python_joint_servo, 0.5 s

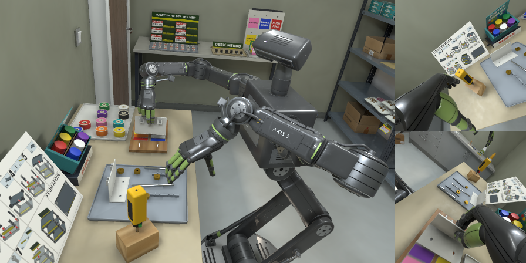R joints 84 62 -78 92 117 -77 -56, 466 -262 974, -1 -2 -100, 11 99 -2, 0, tips 15 40 124, 23 53 125, 6 53 125, -10 42 56, -22 42 51. L joints -1 109 28 123 97 -72 43, 393 325 1130, 0 0 -100, -100 0 0, 96, tips 15 12 123, 21 -106 124, 4 -106 125, -13 -107 122, -28 -104 102. Torso joints 391. Base. Camera 547 982 1652, -20 -84 -50, -98 18 9
right.servo_j([1.468, 1.076, -1.356, 1.597, 2.039, -1.337, -0.974])
right.gripper.move(0.000)
right.move_thumb(0.015, 0.040, 0.124)
right.move_index(0.023, 0.053, 0.125)
right.move_middle(0.006, 0.053, 0.125)
right.move_ring(-0.010, 0.042, 0.056)
right.move_little(-0.022, 0.042, 0.051)
left.servo_j([-0.020, 1.911, 0.496, 2.145, 1.694, -1.263, 0.746])
left.gripper.move(0.096)
left.move_thumb(0.015, 0.012, 0.123)
left.move_index(0.021, -0.106, 0.124)
left.move_middle(0.004, -0.106, 0.125)
left.move_ring(-0.013, -0.107, 0.122)
left.move_little(-0.028, -0.104, 0.102)
torso.move(0.391)
base.move(0.000, 0.000, 0.000)

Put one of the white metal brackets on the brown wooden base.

right.servo_j([1.491, 1.165, -1.350, 1.318, 2.094, -1.547, -1.288])
right.move_thumb(0.017, 0.056, 0.117)
right.move_index(0.022, 0.045, 0.122)
right.move_middle(0.005, 0.046, 0.122)
right.move_ring(-0.011, 0.043, 0.056)
left.servo_j([-0.021, 1.913, 0.498, 2.142, 1.697, -1.263, 0.744])
torso.move(0.390)
